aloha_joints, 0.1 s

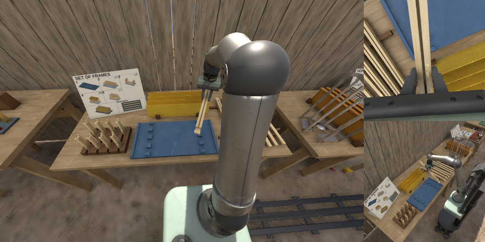R joints -9 19 -14 96 5 66 13, 539 -25 224, 0 0 -100, 34 94 0, 27. Torso joints 476. Base. Camera 9 145 666, 64 -4 -77, -6 -100 0
[-0.149, 0.326, -0.251, 1.667, 0.087, 1.157, 0.225, 0.24, 0.476, 0.000, 0.000, 0.000]

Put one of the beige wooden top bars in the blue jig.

[-0.247, 0.322, -0.250, 1.673, 0.086, 1.160, 0.479, 0.00, 0.476, 0.000, 0.000, 0.000]
